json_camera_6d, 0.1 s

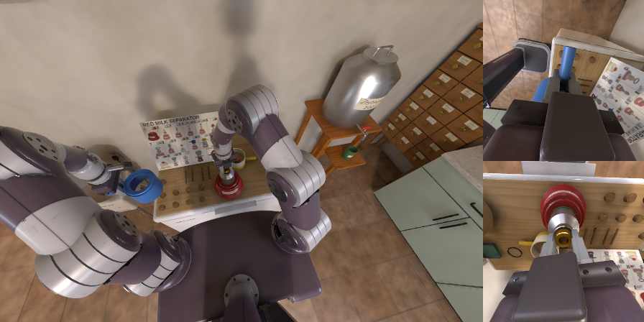R -74 37 778, 0 54 84, -91 35 -22, 33. L -468 116 641, 0 53 85, -22 -83 52, 18. Base. Camera 892, 0 -54 -84
{"right": {"position": [-0.074, 0.037, 0.778], "rotation": [0.416, 0.762, -0.496, -0.909, 0.351, -0.224], "gripper": 0.033}, "left": {"position": [-0.468, 0.116, 0.641], "rotation": [-0.975, 0.185, -0.120, -0.221, -0.826, 0.518], "gripper": 0.018}, "base": [0.000, 0.000, 0.000]}

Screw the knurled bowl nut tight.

{"right": {"position": [-0.075, 0.037, 0.777], "rotation": [0.416, 0.761, -0.497, -0.909, 0.351, -0.223], "gripper": 0.023}, "left": {"position": [-0.467, 0.115, 0.640], "rotation": [-0.975, 0.186, -0.119, -0.221, -0.826, 0.519], "gripper": 0.000}, "base": [0.000, 0.000, 0.000]}
